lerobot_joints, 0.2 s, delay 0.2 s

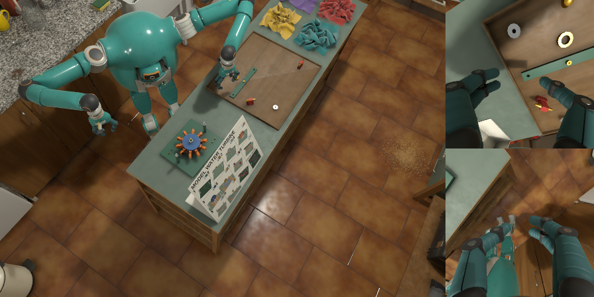R joints 89 95 -50 122 -71 97 -27, 387 -312 175, 1 1 -100, -18 -98 -1, 30, tips 0 -24 146, 12 23 147, -12 23 147. L joints 134 107 -115 135 -79 78 143, 334 339 100, 0 1 -100, -7 100 1, 63, tips 0 41 139, 12 -40 140, -12 -40 141. Torso joints 440. Base. Camera 1248 -170 1520, -37 20 -91, 44 90 2
{"right_j1.pos": 88.9, "right_j2.pos": 94.8, "right_j3.pos": -50.1, "right_j4.pos": 121.7, "right_j5.pos": -71.2, "right_j6.pos": 97.2, "right_j7.pos": -27.2, "right_grip.pos": 24, "right_thumb_x.pos": 0.0, "right_thumb_y.pos": -23.8, "right_thumb_z.pos": 145.7, "right_index_x.pos": 11.5, "right_index_y.pos": 23.1, "right_index_z.pos": 147.2, "right_middle_x.pos": -11.5, "right_middle_y.pos": 23.1, "right_middle_z.pos": 146.9, "left_j1.pos": 133.6, "left_j2.pos": 107.4, "left_j3.pos": -115.4, "left_j4.pos": 134.7, "left_j5.pos": -79.1, "left_j6.pos": 78.4, "left_j7.pos": 143.0, "left_grip.pos": 50, "left_thumb_x.pos": 0.0, "left_thumb_y.pos": 40.7, "left_thumb_z.pos": 139.3, "left_index_x.pos": 11.5, "left_index_y.pos": -39.6, "left_index_z.pos": 140.4, "left_middle_x.pos": -11.5, "left_middle_y.pos": -39.6, "left_middle_z.pos": 141.0, "t1.pos": 440.4, "forward.pos": 0.0, "left.pos": 0.0, "turn_left.pos": 0.0}

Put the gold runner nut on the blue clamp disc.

{"right_j1.pos": 89.0, "right_j2.pos": 94.8, "right_j3.pos": -50.1, "right_j4.pos": 121.7, "right_j5.pos": -71.2, "right_j6.pos": 97.3, "right_j7.pos": -27.2, "right_grip.pos": 24, "right_thumb_x.pos": 0.0, "right_thumb_y.pos": -23.9, "right_thumb_z.pos": 145.7, "right_index_x.pos": 11.5, "right_index_y.pos": 23.2, "right_index_z.pos": 147.1, "right_middle_x.pos": -11.5, "right_middle_y.pos": 22.9, "right_middle_z.pos": 146.9, "left_j1.pos": 132.6, "left_j2.pos": 127.8, "left_j3.pos": -116.7, "left_j4.pos": 136.7, "left_j5.pos": -84.4, "left_j6.pos": 85.4, "left_j7.pos": 130.3, "left_grip.pos": 50, "left_thumb_x.pos": 0.0, "left_thumb_y.pos": 40.8, "left_thumb_z.pos": 139.3, "left_index_x.pos": 11.5, "left_index_y.pos": -39.5, "left_index_z.pos": 140.5, "left_middle_x.pos": -11.5, "left_middle_y.pos": -39.5, "left_middle_z.pos": 141.1, "t1.pos": 440.3, "forward.pos": -0.1, "left.pos": 0.1, "turn_left.pos": 0.0}
